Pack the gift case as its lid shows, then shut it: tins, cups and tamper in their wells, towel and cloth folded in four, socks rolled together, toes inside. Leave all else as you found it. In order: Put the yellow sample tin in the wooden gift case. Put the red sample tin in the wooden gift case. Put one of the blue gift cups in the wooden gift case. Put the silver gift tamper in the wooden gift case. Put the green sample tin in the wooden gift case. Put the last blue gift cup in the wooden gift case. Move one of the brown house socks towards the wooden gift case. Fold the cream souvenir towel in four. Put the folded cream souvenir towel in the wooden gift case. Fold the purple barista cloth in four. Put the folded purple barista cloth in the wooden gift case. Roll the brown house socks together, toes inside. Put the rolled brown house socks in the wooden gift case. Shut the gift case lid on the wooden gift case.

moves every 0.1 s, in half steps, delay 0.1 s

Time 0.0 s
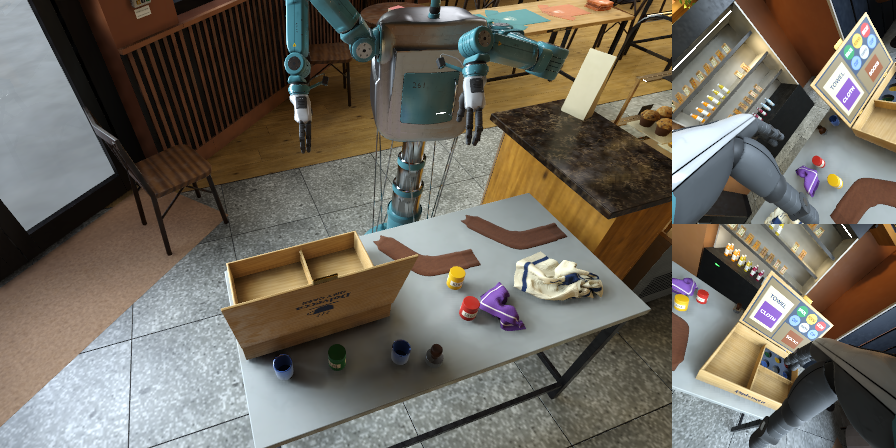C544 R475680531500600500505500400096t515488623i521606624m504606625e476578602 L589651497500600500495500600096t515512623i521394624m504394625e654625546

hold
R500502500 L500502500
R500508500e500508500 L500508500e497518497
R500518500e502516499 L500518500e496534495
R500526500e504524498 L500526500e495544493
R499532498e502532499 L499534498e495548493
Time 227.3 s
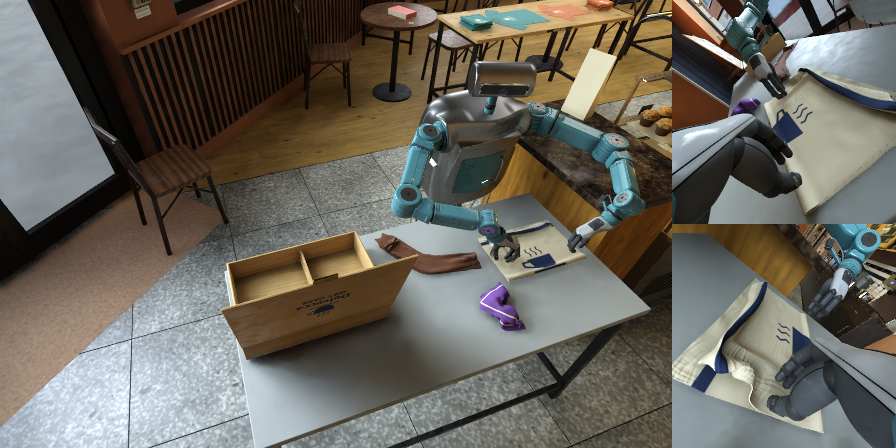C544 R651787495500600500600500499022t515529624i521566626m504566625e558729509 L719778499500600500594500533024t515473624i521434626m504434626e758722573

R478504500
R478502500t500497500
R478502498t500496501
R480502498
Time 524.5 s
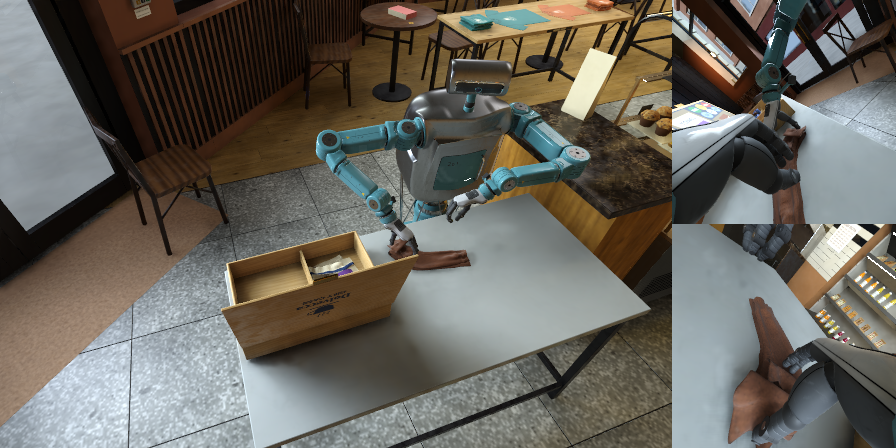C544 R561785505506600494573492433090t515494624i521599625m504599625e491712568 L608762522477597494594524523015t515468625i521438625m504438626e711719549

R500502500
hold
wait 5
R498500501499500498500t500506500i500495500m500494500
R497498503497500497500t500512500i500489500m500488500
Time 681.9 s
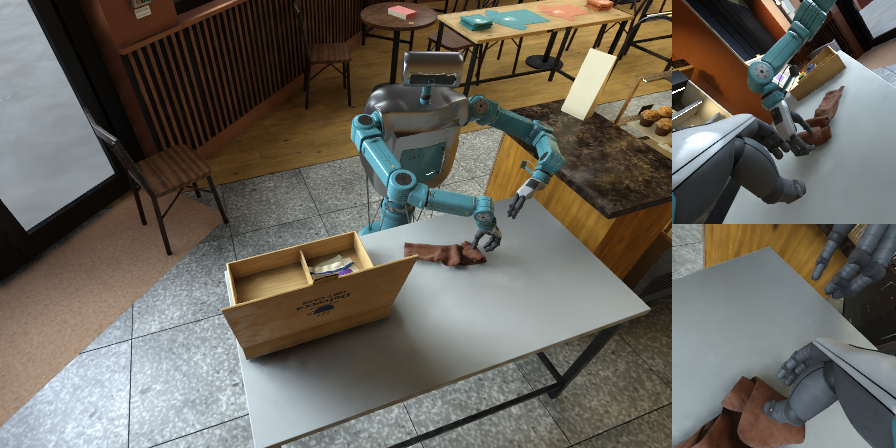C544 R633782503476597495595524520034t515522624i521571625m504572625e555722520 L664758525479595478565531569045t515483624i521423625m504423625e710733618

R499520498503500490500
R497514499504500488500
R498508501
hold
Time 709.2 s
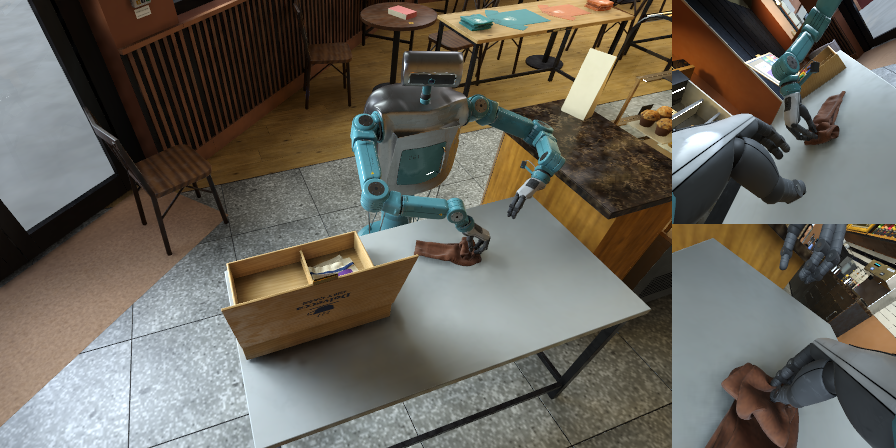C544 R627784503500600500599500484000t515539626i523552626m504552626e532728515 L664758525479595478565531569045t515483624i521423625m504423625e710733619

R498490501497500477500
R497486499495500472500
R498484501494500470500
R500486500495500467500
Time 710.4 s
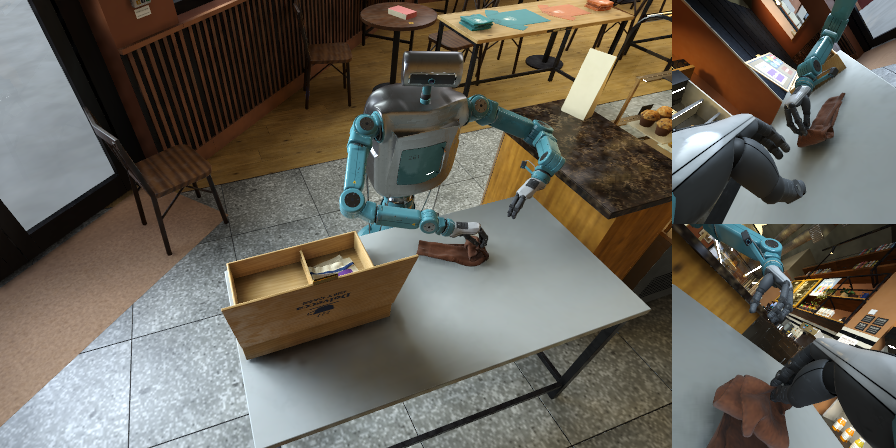C544 R630775502560579490578439487000t515540625i523552626m504552626e512744523 L664758525479595478565531569045t515483624i521423625m504423625e710733619

R494498500496500469500
R494500500496500476500
R494500500497500482500
R496500500
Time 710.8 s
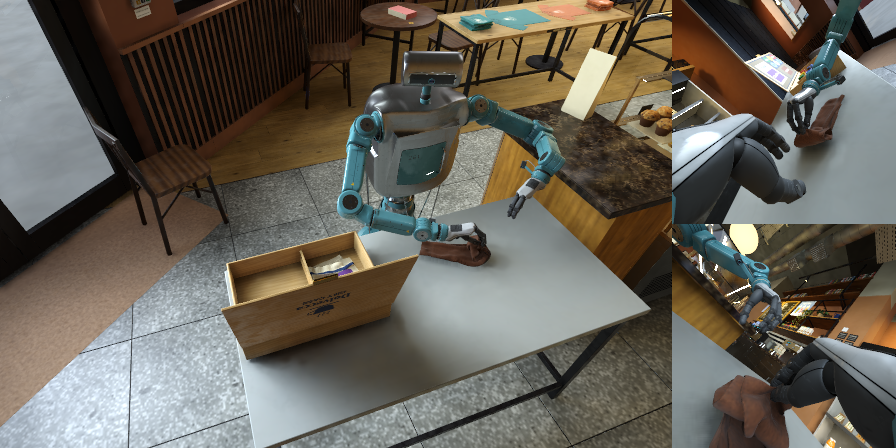C544 R630774502575565487564424489000t515540625i523552626m504552626e510748525 L664758525479595478565531569045t515483624i521423625m504423625e710733619

hold
hold
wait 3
R492498501
R483498501
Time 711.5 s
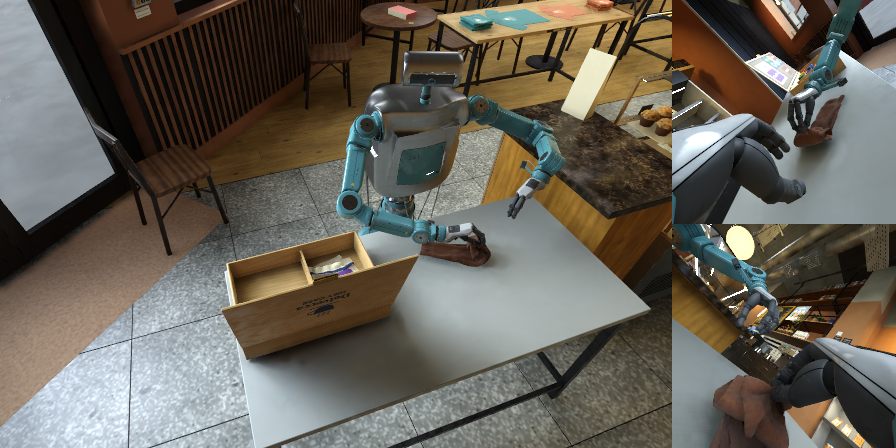C544 R630774502579560487560420490000t514540625i523552626m504552626e510748526 L664758525479595478565531569045t515483624i521423625m504423625e710733619

R477500501
R477504501502500504500
R477506503502500506500
R478508500501500508500
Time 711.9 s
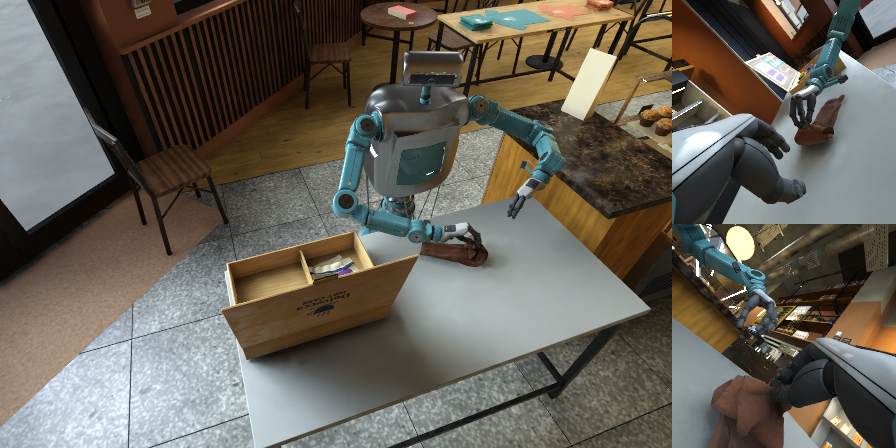C544 R625774503578561487560421490000t515540625i523552626m504552626e506747526 L664758525479595478565531569045t515483624i521423625m504423625e710733619

R479510502503502512500
R481512501502504514500
R482514503502502516500
R484512502503500518500
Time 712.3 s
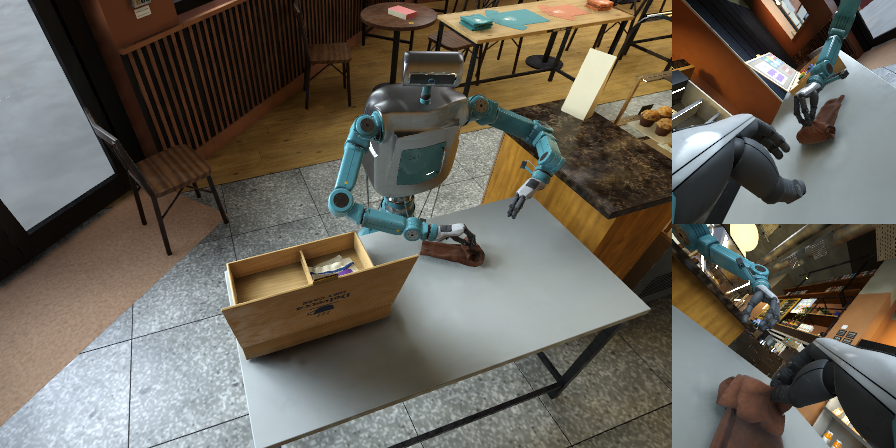C544 R621776503573567487566425488000t515540625i523552626m504552626e502747528 L664758525479595478565531569045t515483624i521423625m504423625e710733619

R486512502505502522500
R490514502504504526500
R492512501505502528500
R496510502506500530500
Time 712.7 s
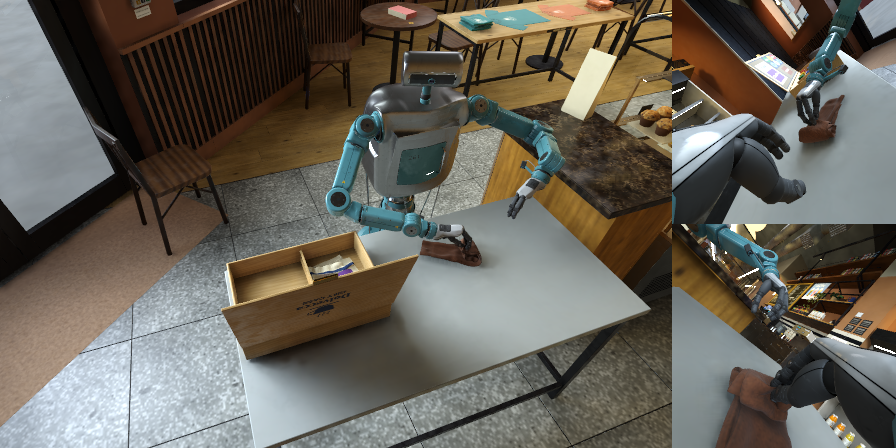C544 R617779503560579488577438485000t514540625i523552626m504552626e500747528 L664758525479595478565531569045t515483624i521423625m504423625e710733619

R498506501507500534500
R500504500507500534500
R500502500505500522500
hold
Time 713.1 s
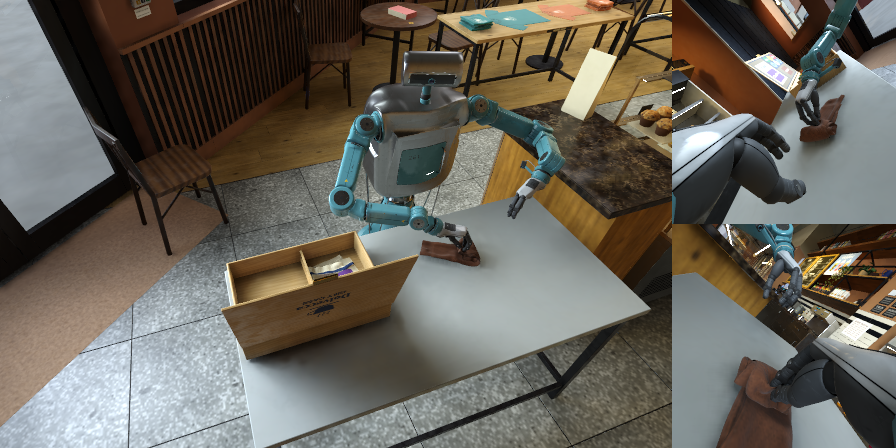C544 R616781504540591492589459482000t514540625i523552626m504552626e504742524 L664758525479595478565531569045t515483624i521423625m504423625e710733619

hold
hold
hold
hold
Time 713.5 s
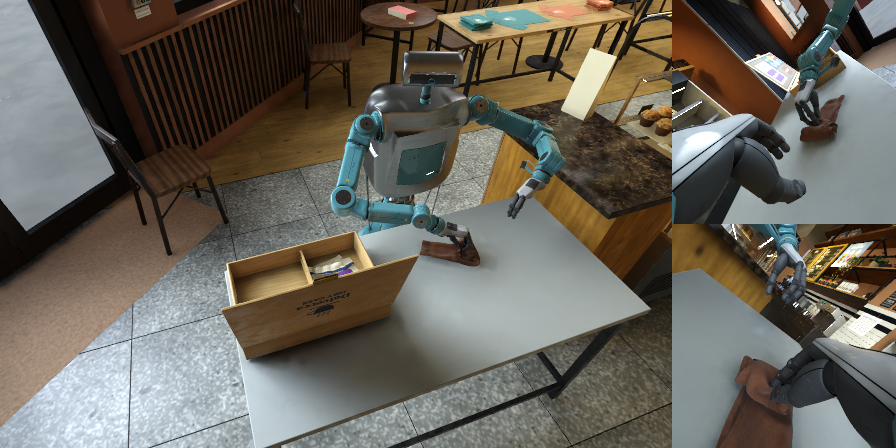C544 R616782504537593493591462482000t514540625i523552626m504552626e505741523 L664758525479595478565531569045t515483624i521423625m504423625e710733619

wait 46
R494502500502500510500
R488504503504500520500t502515494i497493497m500498497
R488504503505500528500t501499498i498506499m500508499
R490504502507500532500t501486499i499518501m500514499
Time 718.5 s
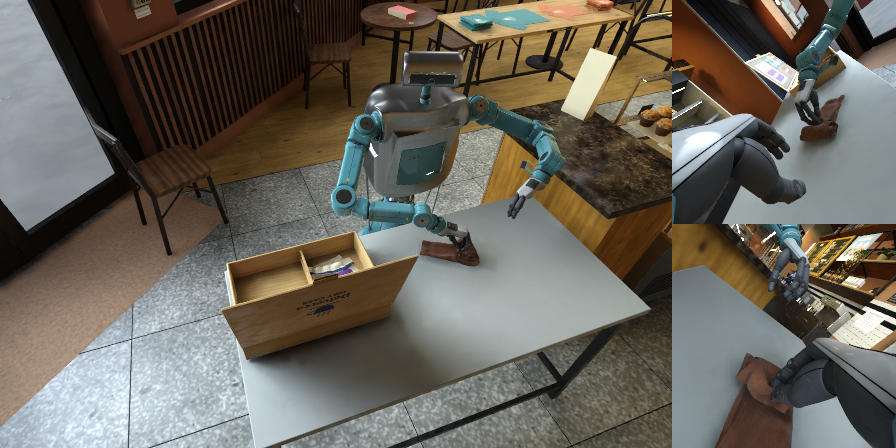C544 R614782504531595494593469481000t514540625i523552626m504553626e506740522 L664758525479595478565531569045t515483624i521423625m504423625e710733619

R492502501507500532500t501483500i500517500m500515500
R492502501507500532500t501485500i500514499m500513500
R494502502506500530500t500494500i499508498m500505500
R496500502505500528500i499505499
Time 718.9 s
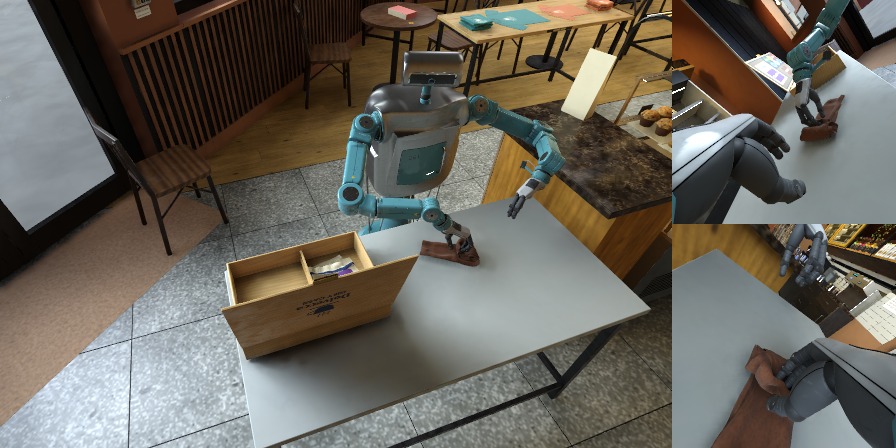C544 R612783504511599498597489480025t515528624i521568626m504567625e512734518 L664758525479595478565531569045t515483624i521423625m504423625e710733619

R498500501504500524500
R498498501504500520500m500499501
R497492499504500516500i500499501
R496486502502500510500i500498501e514478492
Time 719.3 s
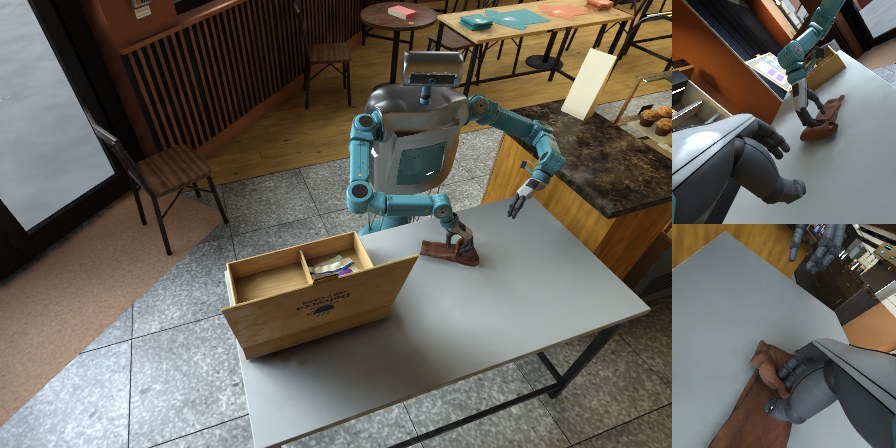C544 R610783505490599502597510480033t515524624i520574624m504570625e519730516 L664758525479595478565531569045t515483624i521423625m504423625e710733619

R496478502500500506500i501497501
R496470500i501497500
R497464499
R498460501i500498500
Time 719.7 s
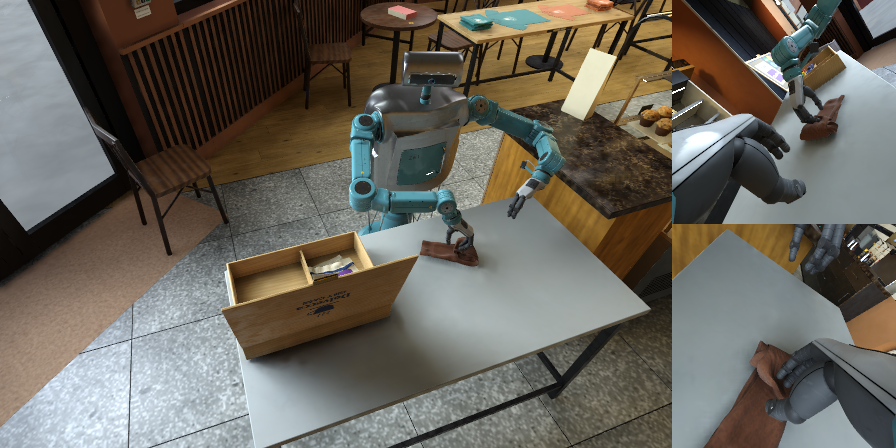C544 R609778505484599503597516480031t515524624i521571626m504569626e521726514 L664758525479595478565531569045t515483624i521423625m504423625e710733619

R502462499
R504468498
R504482498
R503494501
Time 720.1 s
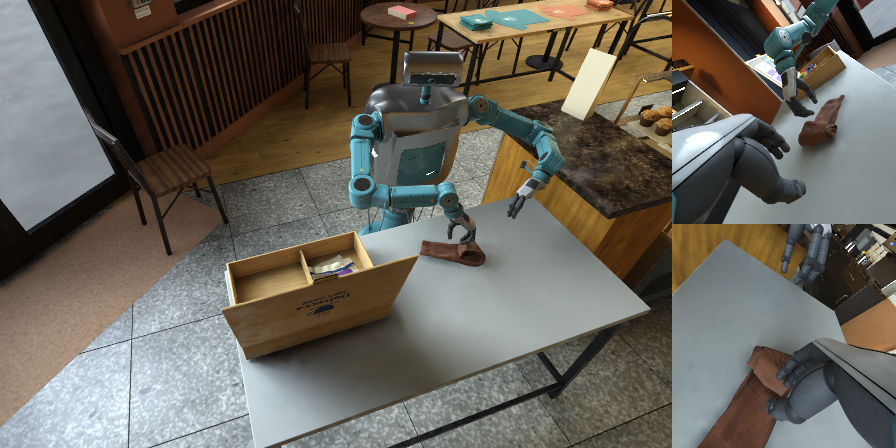C544 R609771505484599503597516480030t515524624i521569626m504569626e521722513 L664758525479595478565531569045t515483624i521423625m504423625e710733619

hold
hold
hold
hold
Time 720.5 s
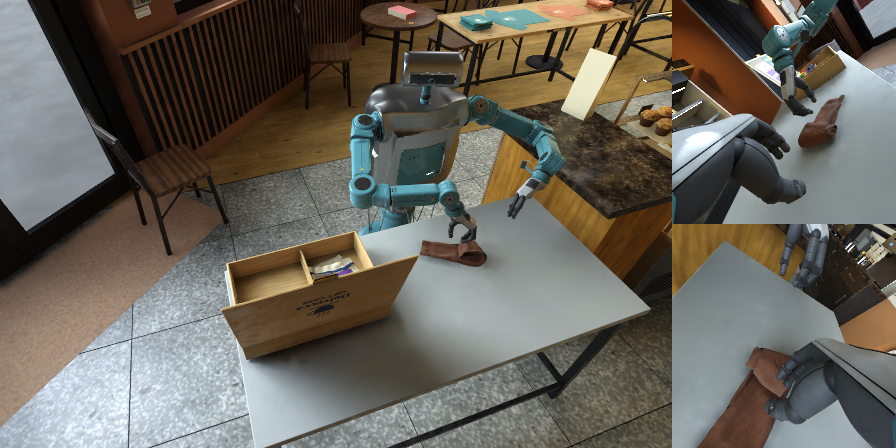C544 R609769505484599503597516480030t515524624i521569626m504569626e522722513 L664758525479595478565531569045t515483624i521423625m504423625e710733619

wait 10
R534500494t500497500i500503500m500503500
R567500490t500494500i500506500m500506500
R575500488
R563502489499500498500
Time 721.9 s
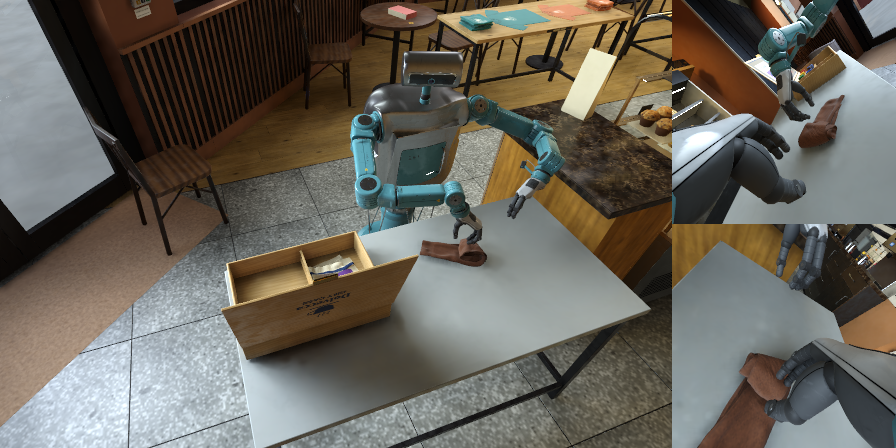C544 R616770504484599503597516481035t515522624i521572626m504572626e529722513 L664758525479595478565531569045t515483624i521423625m504423625e710733619

R550508490498500496500
R544514491498500496500
R532524493498500494500
R520532496498500494500
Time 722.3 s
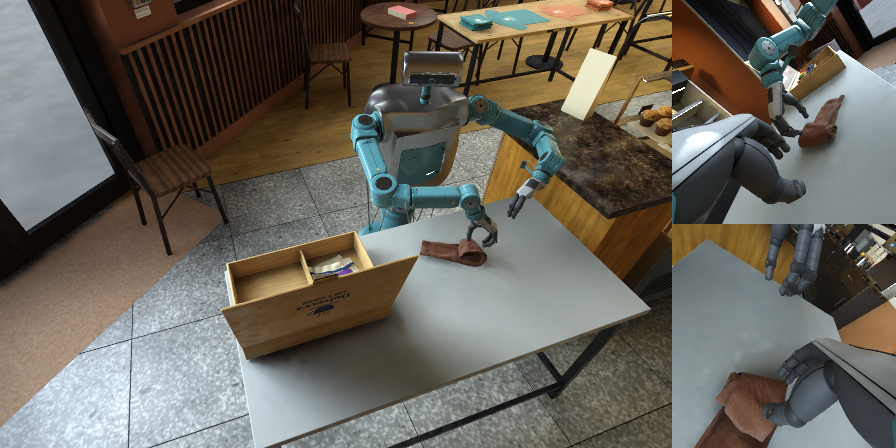C544 R628771502485599503597515481042t515518624i521575626m504575626e540723515 L664758525479595478565531569045t515483624i521423625m504423625e710733618

R510536498500500494500e502514504
R506536500e497514503
R502534499498500496500
R500530500499500498500
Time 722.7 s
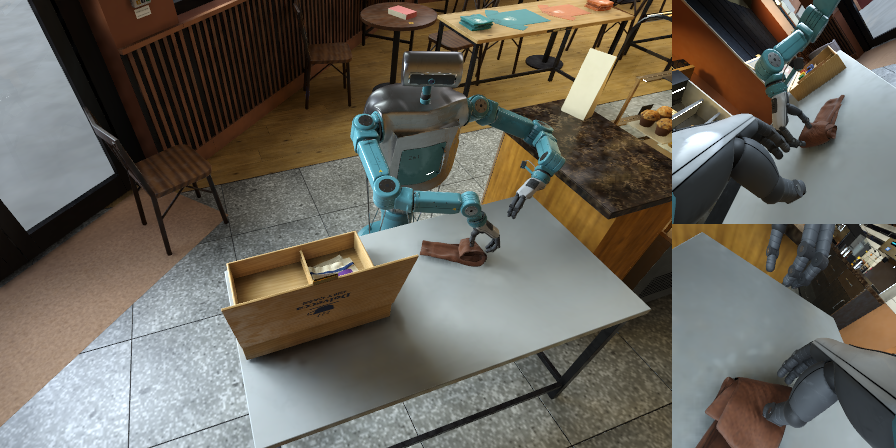C544 R631777501489599502597511480042t515518624i521575626m504575626e542726516 L664758525479595478565531569045t515483624i521423625m504423625e710733618

R498526501
R498522501
R500514500
R500504500
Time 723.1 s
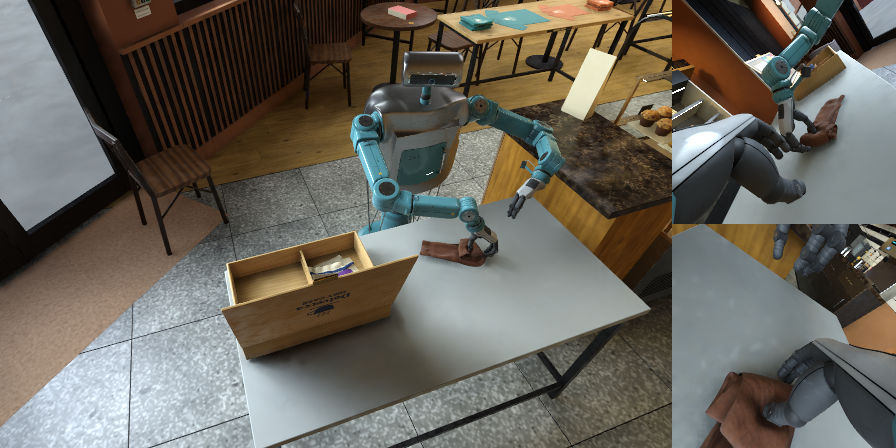C544 R631784501490599502598510480042t515518624i521575626m504575626e542729517 L664758525479595478565531569045t515483624i521423625m504423625e710733618

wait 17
Rt500499500
hold
hold
hold
hold
hold
hold
hold
hold
R498502501t500501501i500498500m500498500
R494502500t500505500i500494500m500494499
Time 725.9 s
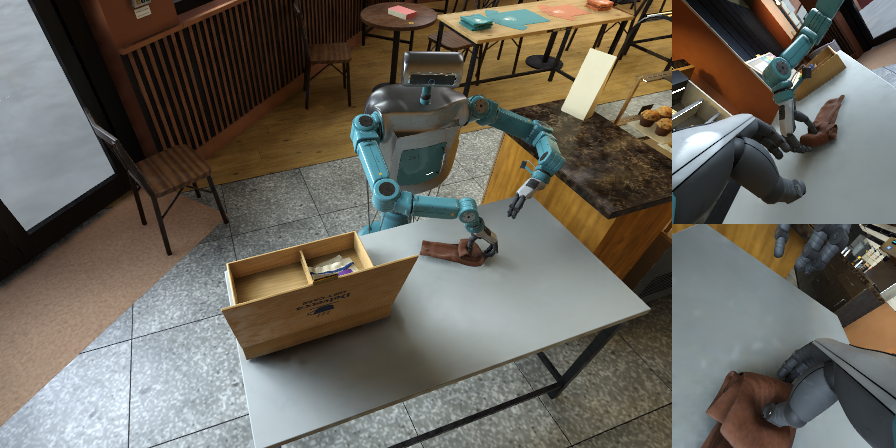C544 R631785501490599502597510480042t515518624i521575626m504575626e542730517 L664758525479595478565531569045t515483624i521423625m504423625e710733618

R492502501
R494502500t500505500i500494500m500494500
R494502500t500504500i500494500m500495500
R494504500501500502500t500504500i500494500m500495500
